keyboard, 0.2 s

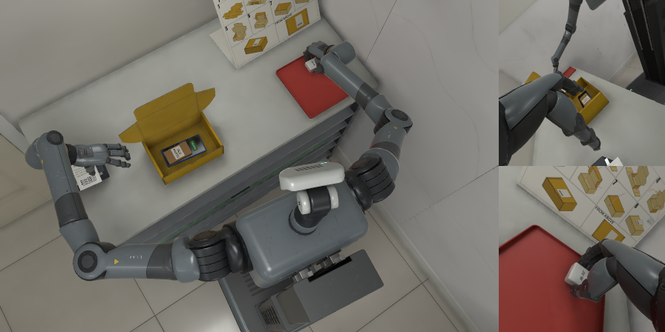R 305 1549 970, 0 100 0, -51 0 86, 38, tips 17 18 123, 26 72 124, 6 73 124, -15 69 121. L -384 1369 472, 20 98 6, -94 21 -27, 96, tips 17 13 122, 29 -102 125, 6 -107 125, -18 -107 121. Base. Camera 1572, 3 94 33, 100 -4 0

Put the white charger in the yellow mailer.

R> a2 r22 s1 x15 L> x1
